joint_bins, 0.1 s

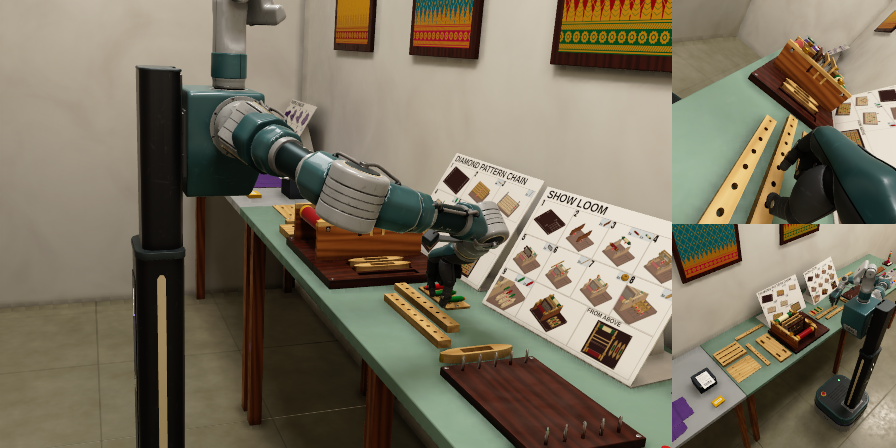R joints 55 76 -70 95 125 -67 -86, 434 -287 860, 0 11 -99, 1 99 11, 18, tips 16 24 124, 15 70 126, 6 43 74, -10 40 66, -22 39 59. Torso joints 678. Base. Camera -245 -1470 1348, 34 91 -25, 94 -34 5

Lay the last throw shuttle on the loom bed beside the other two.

126 130 130 116 132 119 116 47 128 128 128 128 128 128 128 128 128 128 128 128 128 128 128 128 128 128 128
